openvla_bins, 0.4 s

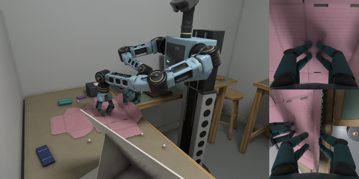R -35 83 1062, -45 88 12, 78 32 54, 24, tips 19 -22 131, 19 19 130, -19 19 130, -19 -22 131. L -172 133 1022, -2 93 37, 90 -15 40, 10, tips 19 13 131, 19 -13 131, -19 -13 130, -19 13 131. Base. Camera 521, 1 -93 -37

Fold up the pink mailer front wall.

133 132 132 122 124 138 61 128 128 128 128 132 129 128 133 129 128 128 128 128 128 128 128 128 128 37 128 129 128 128 128 128 128 127 128 128 128 129 128 128 128
